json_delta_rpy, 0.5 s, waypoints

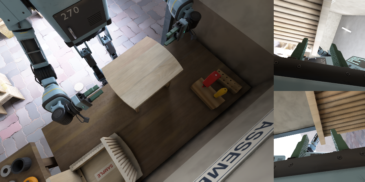R 470 -157 243, -6 100 0, 0 0 -100, 58. L 449 307 246, 7 -100 2, 0 2 100, 58. Base. Camera 798 -108 880, -30 15 -94, 58 81 -6

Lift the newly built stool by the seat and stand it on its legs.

{"done": true}
